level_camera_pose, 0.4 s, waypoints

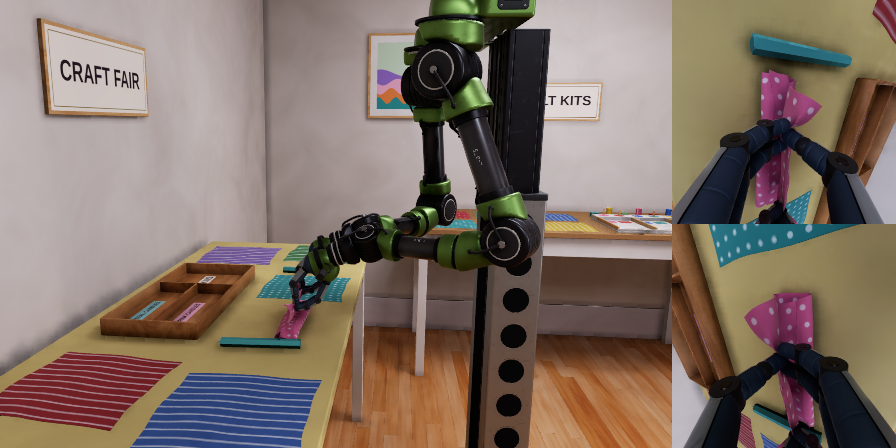R -82 447 1461, -49 87 3, 87 49 -10, 0, tips 0 -6 144, 12 2 147, -12 2 147. L -88 448 1327, -49 87 4, -87 -49 7, 0, tips 0 6 145, 12 -2 147, -12 -2 147. Base. Camera 1326, 0 18 98, 100 -1 0
R480612615451587503587549490000t500500500i500500500m500500500 L478612582451587504413451507000t500500500i500500500m500500500 B500500500

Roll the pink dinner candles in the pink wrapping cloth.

R486620615453588503588547490000t500528481i500476486m500475485 L484620581453588503412453508000t500471482i500524486m500525485
